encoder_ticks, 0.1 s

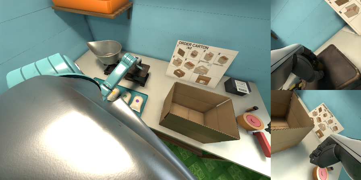R joints 57 44 -42 82 79 -72 -29, 555 -266 240, 0 0 -100, 63 78 0, 0, tips 14 39 124, 22 48 125, 4 50 125. L joints 5 21 14 110 2 -69 25, 469 454 143, 19 11 -98, -83 -51 -22, 28, tips 16 -28 124, 22 -70 125, 4 -71 125. Torso joints 397. Base. Head 49 56. Camera 86 52 641, 37 42 -83, 75 -66 0
2701,2554,1566,2978,2945,1233,1720,0,14,39,124,22,48,125,4,50,125,2103,2290,2207,3298,2068,1259,2334,28,16,-28,124,22,-70,125,4,-71,125,397,0,0,2048,2602,2686

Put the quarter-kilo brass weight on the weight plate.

2703,2552,1565,2976,2944,1232,1720,0,15,42,123,23,51,125,4,49,125,2098,2287,2207,3289,2068,1269,2335,30,15,-25,124,22,-70,125,4,-71,125,396,0,0,2048,2602,2686
